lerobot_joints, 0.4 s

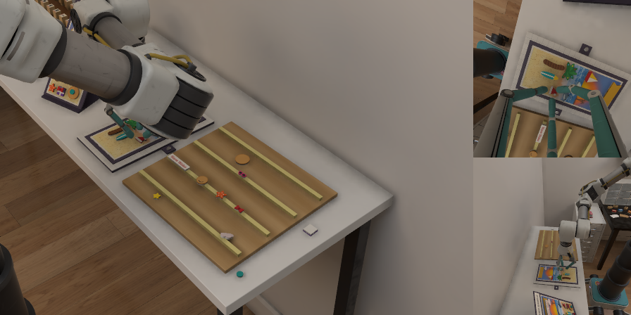R joints 49 7 -90 93 50 -87 91, 424 130 38, -1 0 -100, 100 -9 -1, 22, tips 0 -18 200, 15 9 199, -15 9 200. Torso joints 530. Base. Camera -70 -912 925, 45 62 -65, 81 -59 0
{"j1.pos": 49.3, "j2.pos": 7.1, "j3.pos": -89.7, "j4.pos": 92.7, "j5.pos": 50.0, "j6.pos": -87.3, "j7.pos": 91.5, "grip.pos": 13, "thumb_x.pos": 0.0, "thumb_y.pos": -17.7, "thumb_z.pos": 200.0, "index_x.pos": 14.9, "index_y.pos": 8.5, "index_z.pos": 199.4, "middle_x.pos": -14.8, "middle_y.pos": 8.6, "middle_z.pos": 199.9, "t1.pos": 530.4, "forward.pos": 0.0, "left.pos": 0.0, "turn_left.pos": 0.0}

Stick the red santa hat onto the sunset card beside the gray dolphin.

{"j1.pos": 48.1, "j2.pos": 7.3, "j3.pos": -85.9, "j4.pos": 89.8, "j5.pos": 56.2, "j6.pos": -84.0, "j7.pos": 86.4, "grip.pos": 15, "thumb_x.pos": 0.0, "thumb_y.pos": -19.5, "thumb_z.pos": 199.9, "index_x.pos": 17.1, "index_y.pos": 9.5, "index_z.pos": 199.4, "middle_x.pos": -16.4, "middle_y.pos": 9.7, "middle_z.pos": 199.9, "t1.pos": 530.4, "forward.pos": 0.0, "left.pos": -0.1, "turn_left.pos": 0.0}
